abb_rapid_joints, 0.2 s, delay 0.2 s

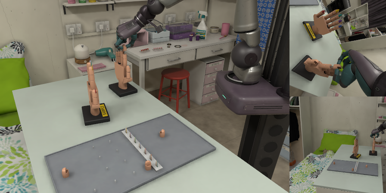R joints 3 12 -18 106 -138 -22 88, 567 -140 224, 25 -43 -87, 87 50 0, 5, tips 18 32 106, 20 60 108, 7 44 64, -10 43 57, -22 41 51. Torso joints 617. Base. Camera 503 921 528, -3 -89 -46, -100 3 0
MoveAbsJ [2.8,12.5,-17.7,105.8,-138.1,-22.2,87.7], vmax, fine, tool0;
g_MoveTo 5.1;
Set_thumb [17.7,32.2,106.3];
Set_index [20.0,60.2,107.8];
Set_middle [6.6,44.5,63.7];
Set_ring [-9.9,42.7,56.7];
Set_little [-21.6,41.4,51.4];
Set_torso [617.5];
Set_base [0.0,0.0,0.0];

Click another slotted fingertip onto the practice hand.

MoveAbsJ [4.7,14.0,-15.3,107.5,-133.3,-19.3,82.9], vmax, fine, tool0;
g_MoveTo 0.0;
Set_thumb [20.7,60.2,87.3];
Set_index [25.0,33.2,86.7];
Set_middle [6.6,44.9,62.7];
Set_ring [-10.3,42.1,56.2];
Set_little [-21.5,42.2,50.6];
